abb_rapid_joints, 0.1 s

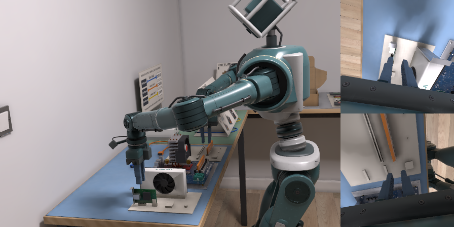R joints 70 60 -92 128 -111 80 -20, 335 -217 82, 2 0 -100, -100 1 -2, 18. L joints 80 55 -94 95 -97 77 -140, 475 292 97, 0 -1 -100, -2 -100 1, 20. Torso joints 457. Base. Camera -23 1584 638, 27 -94 -22, -96 -26 -8
T_ROB_R: MoveAbsJ [69.6,60.0,-92.4,127.6,-111.3,80.1,-19.9], vmax, fine, tool0;
T_ROB_R: g_MoveTo 18.0;
T_ROB_L: MoveAbsJ [79.5,54.9,-94.1,95.0,-97.0,77.5,-139.9], vmax, fine, tool0;
T_ROB_L: g_MoveTo 19.8;
Set_torso [457.4];
Set_base [0.0,0.0,0.0];

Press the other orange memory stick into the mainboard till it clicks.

T_ROB_R: MoveAbsJ [68.4,68.9,-92.3,125.4,-109.9,76.2,-30.5], vmax, fine, tool0;
Set_base [0.1,-0.1,0.0];
